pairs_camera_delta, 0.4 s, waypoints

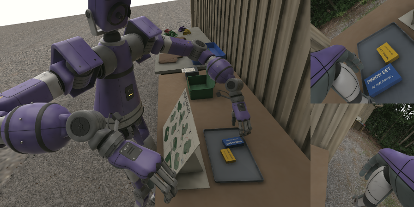R 12 194 440, 39 85 36, 79 -11 -60, 46, tips 15 17 124, 21 78 126, 4 78 125, -13 78 121. L 418 128 946, 14 84 53, -10 -52 85, 69, tips 15 -5 125, 21 -89 125, 4 -89 125, -12 -90 122. Base. Camera 1532, -13 -84 -53

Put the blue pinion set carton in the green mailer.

R: position x=+0 y=+1 z=+0 rotation rx=-0.3 ry=+0.4 rz=-0.7 grip=+1 thumb thumb_x=+0 thumb_y=+0 thumb_z=+0 index index_x=+0 index_y=+0 index_z=+0 middle middle_x=+0 middle_y=+0 middle_z=+0 ring ring_x=+0 ring_y=+0 ring_z=+1 | L: position x=-21 y=+54 z=+10 rotation rx=-0.2 ry=-0.5 rz=-0.2 grip=+1 thumb thumb_x=+0 thumb_y=+0 thumb_z=+0 index index_x=+0 index_y=+0 index_z=+0 middle middle_x=+0 middle_y=+0 middle_z=+0 ring ring_x=+0 ring_y=+0 ring_z=+0 | base forward=+0 left=+0 turn_left=+0.0
